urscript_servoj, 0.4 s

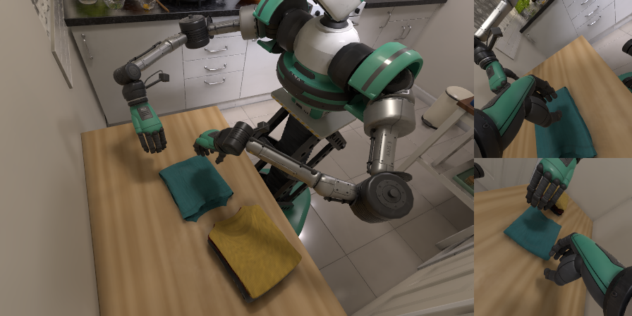R joints 75 41 -72 76 109 -71 -65, 544 -134 884, -1 3 -100, -1 100 3, 29, tips 15 25 124, 21 69 125, 4 68 125, -13 69 122, -28 71 109. L joints 69 44 -73 111 90 -58 -31, 416 9 895, 1 -6 -100, -3 100 -6, 28, tips 15 -25 124, 21 -68 125, 4 -68 126, -13 -69 122, -28 -71 109. Torso joints 250. Base. Camera 687 429 1485, -43 -49 -76, -83 55 11
servoj([1.3128, 0.7204, -1.2616, 1.3178, 1.8947, -1.2316, -1.1387]) # right
rq_move(179) # right
set_thumb([0.015, 0.025, 0.124]) # right
set_index([0.021, 0.069, 0.125]) # right
set_middle([0.004, 0.068, 0.125]) # right
set_ring([-0.013, 0.069, 0.122]) # right
set_little([-0.028, 0.071, 0.109]) # right
servoj([1.2089, 0.7712, -1.2758, 1.9296, 1.5692, -1.0088, -0.5344]) # left
rq_move(180) # left
set_thumb([0.015, -0.025, 0.124]) # left
set_index([0.021, -0.068, 0.125]) # left
set_middle([0.004, -0.068, 0.126]) # left
set_ring([-0.013, -0.069, 0.122]) # left
set_little([-0.028, -0.071, 0.109]) # left
set_torso([0.250])
set_base([0.000, 0.000, 0.0000])

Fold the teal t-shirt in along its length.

servoj([1.2824, 0.7143, -1.2532, 1.3378, 1.8955, -1.1850, -1.1237]) # right
rq_move(187) # right
set_thumb([0.015, 0.027, 0.124]) # right
set_index([0.021, 0.067, 0.125]) # right
set_middle([0.004, 0.067, 0.125]) # right
set_ring([-0.013, 0.068, 0.122]) # right
servoj([1.2269, 0.6346, -1.3113, 1.8449, 1.4997, -1.0233, -0.4821]) # left
rq_move(183) # left
set_middle([0.004, -0.069, 0.126]) # left
set_little([-0.027, -0.070, 0.109]) # left
set_base([0.000, 0.000, 0.0004])
